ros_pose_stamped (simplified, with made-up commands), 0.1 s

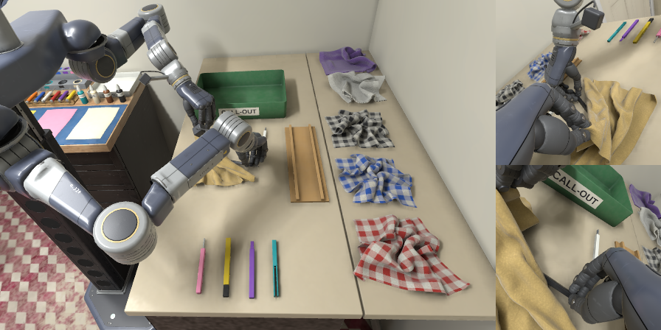R 533 17 18, 0 0 -100, 26 97 0, 0, tips 15 42 123, 20 55 125, 4 56 125, -13 51 122, -28 53 109. L 398 86 90, 4 -23 -97, -85 50 -15, 0, tips 17 -40 125, 23 -53 127, 8 -50 126, -12 -47 122, -27 -49 109. Base. Camera 602 -637 641, -7 71 -70, 100 4 -7
right_pose: {position: {x: 0.5331, y: 0.0167, z: 0.0179}, orientation: {x: -0.131, y: -0.991, z: -0.002, w: 0.001}}
right_gripper: {position: 0.0000}
right_thumb: {thumb_x: 0.0151, thumb_y: 0.0418, thumb_z: 0.1229}
right_index: {index_x: 0.0204, index_y: 0.0551, index_z: 0.1247}
right_middle: {middle_x: 0.0044, middle_y: 0.0558, middle_z: 0.1248}
right_ring: {ring_x: -0.0126, ring_y: 0.0513, ring_z: 0.1215}
right_little: {little_x: -0.0276, little_y: 0.0529, little_z: 0.1091}
left_pose: {position: {x: 0.3977, y: 0.0861, z: 0.0902}, orientation: {x: 0.490, y: -0.864, z: 0.109, w: 0.038}}
left_gripper: {position: 0.0000}
left_thumb: {thumb_x: 0.0168, thumb_y: -0.0402, thumb_z: 0.1250}
left_index: {index_x: 0.0225, index_y: -0.0532, index_z: 0.1265}
left_middle: {middle_x: 0.0080, middle_y: -0.0499, middle_z: 0.1257}
left_ring: {ring_x: -0.0122, ring_y: -0.0472, ring_z: 0.1220}
left_little: {little_x: -0.0273, little_y: -0.0494, little_z: 0.1094}
base: {forward: 0.0000, left: 0.0000, turn_left: 0.000}

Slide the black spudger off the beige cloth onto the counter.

right_pose: {position: {x: 0.5330, y: 0.0158, z: 0.0127}, orientation: {x: -0.130, y: -0.991, z: 0.001, w: 0.002}}
right_thumb: {thumb_x: 0.0153, thumb_y: 0.0443, thumb_z: 0.1228}
right_index: {index_x: 0.0211, index_y: 0.0541, index_z: 0.1238}
right_middle: {middle_x: 0.0044, middle_y: 0.0539, middle_z: 0.1241}
right_ring: {ring_x: -0.0126, ring_y: 0.0516, ring_z: 0.1216}
right_little: {little_x: -0.0275, little_y: 0.0528, little_z: 0.1091}
left_pose: {position: {x: 0.3881, y: 0.0881, z: 0.0906}, orientation: {x: 0.484, y: -0.868, z: 0.095, w: 0.048}}
left_gripper: {position: 0.0005}
left_thumb: {thumb_x: 0.0204, thumb_y: -0.0803, thumb_z: 0.1023}
left_index: {index_x: 0.0182, index_y: -0.0276, index_z: 0.1139}
left_middle: {middle_x: 0.0054, middle_y: -0.0387, middle_z: 0.1196}
left_ring: {ring_x: -0.0122, ring_y: -0.0479, ring_z: 0.1212}
left_little: {little_x: -0.0272, little_y: -0.0494, little_z: 0.1094}
